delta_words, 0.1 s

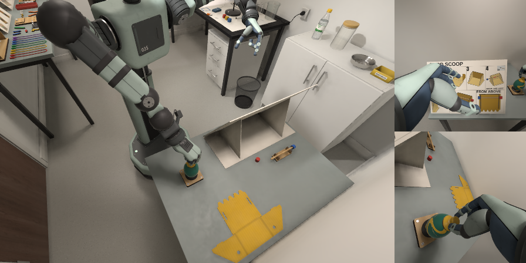R -10 572 316, -1 100 -1, 86 0 -50, 8, tips 13 24 104, 14 51 106, 6 38 53, -9 36 47. L 200 357 691, -44 70 -56, -78 0 62, 48, tips 12 2 105, 12 -81 105, 5 -36 62, -9 -33 55. Base. Camera 701, 1 79 62, 100 -2 0

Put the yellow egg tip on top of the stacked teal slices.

R right 0 tipaway 0 close 4t500501499i500499499r500500500 L right 0 open 1t500500500i500500500m500500500r500500499 B500500500
